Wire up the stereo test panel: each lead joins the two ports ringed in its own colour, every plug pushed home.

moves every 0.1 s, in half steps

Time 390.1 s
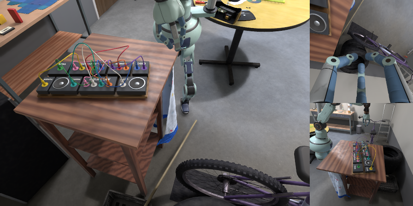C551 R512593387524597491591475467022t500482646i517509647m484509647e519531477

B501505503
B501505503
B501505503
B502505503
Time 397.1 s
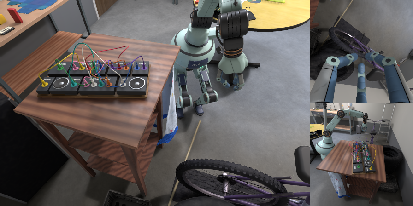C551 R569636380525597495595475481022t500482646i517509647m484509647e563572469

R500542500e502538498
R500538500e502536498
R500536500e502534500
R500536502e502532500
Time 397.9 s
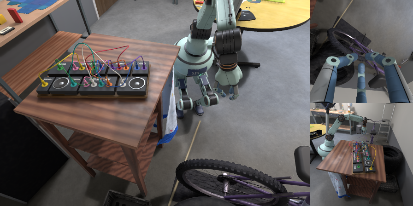C551 R569650380525597495595475481022t500482646i517509647m484509647e564585469

hold
hold
hold
R501526514506502500500t500489500i509506500m491506500
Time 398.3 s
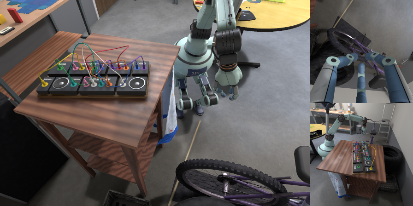C551 R569651380525597495595475481022t500481646i517509647m483509647e564585470

R502552530510504499500t500486500i511507500m489507500
R503572542514504499500t500489500
R503584548516504499500
R503592548518506501500i502501500
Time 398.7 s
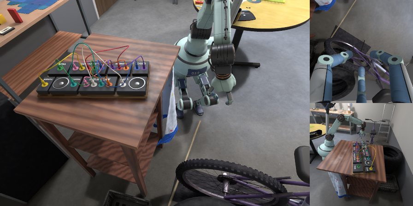C551 R570668390526596505594476475047t500468647i527516647m473516647e564584470

R503592548518506501500
R503594550516504501500
R501592548516504501500
R499594548516504503500
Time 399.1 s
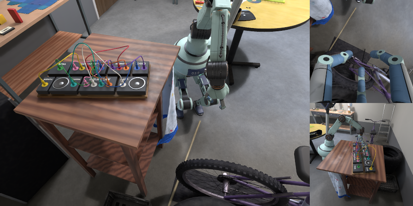C551 R570689401525595516593481468048t500468647i527516647m473516647e565586467

R499594548516504503500
R501592546514506503500
R499594546514506503500
R499594544514504503500
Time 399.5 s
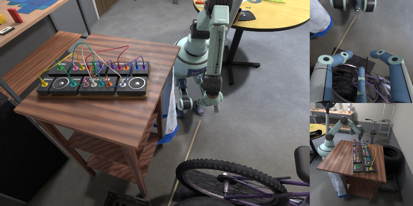C551 R570709412525593526592486463048t500468647i527516647m473516647e564592461

R499596544514502503500
R497596542512502505500
R497598542512504505500
R498596540510504505500
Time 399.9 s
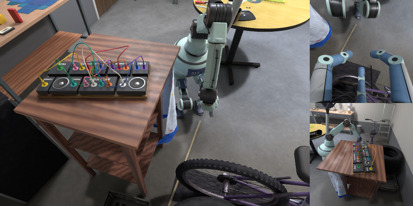C551 R570728420523591534591492460048t500468647i527516647m473516647e564602452

R496596538510502505500
R496598536508502504500
R496600534508502504500
R494600532506502506500
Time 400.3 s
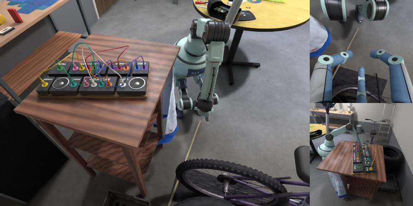C551 R568753430520589540591498458048t500468647i527516647m473516647e563617443

R494600528504502506500
R494602526502502506500
R495604524500500506500
R493602520500500506500
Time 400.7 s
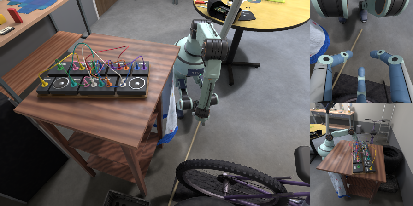C551 R567776435517589542590503457048t500468647i527516647m473516647e563634436

R493604518498500506500
R493604514496500506500
R493602510494500506500
R492602507492500505500
